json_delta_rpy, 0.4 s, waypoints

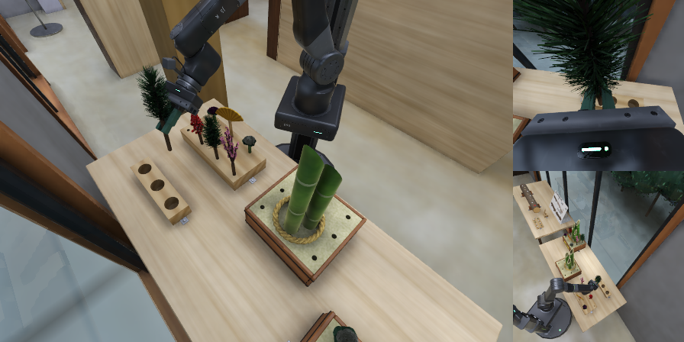R 526 -356 287, 85 -23 -48, -25 -97 3, 11. Camera 880 38 736, -55 -19 -82, -33 95 0

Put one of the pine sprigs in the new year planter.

{"arm": {"position": {"x": 112.3, "y": 71.3, "z": 66.0}, "rotation": {"roll": 0.7, "pitch": -2.1, "yaw": -19.7}, "grip": 0.00}}
